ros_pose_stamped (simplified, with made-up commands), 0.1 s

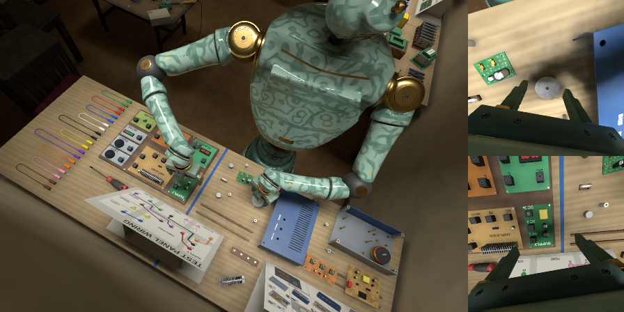R 394 -313 130, 0 1 -100, 0 100 1, 110. L 328 -12 33, -1 0 -100, 55 83 -1, 70. Base. Camera 691 -104 1034, -45 -7 -89, -33 94 10
right_pose: {position: {x: 0.3941, y: -0.3133, z: 0.1299}, orientation: {x: -0.002, y: 1.000, z: 0.004, w: 0.001}}
right_gripper: {position: 0.1100}
left_pose: {position: {x: 0.3281, y: -0.0122, z: 0.0330}, orientation: {x: -0.289, y: -0.957, z: 0.002, w: 0.005}}
left_gripper: {position: 0.0699}
base: {forward: 0.0000, left: 0.0000, turn_left: 0.000}

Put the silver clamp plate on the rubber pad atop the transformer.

right_pose: {position: {x: 0.3941, y: -0.3131, z: 0.1300}, orientation: {x: -0.002, y: 1.000, z: 0.004, w: 0.001}}
left_pose: {position: {x: 0.3342, y: -0.0125, z: 0.0226}, orientation: {x: -0.289, y: -0.957, z: 0.002, w: 0.004}}
base: {forward: 0.0000, left: 0.0002, turn_left: 0.000}
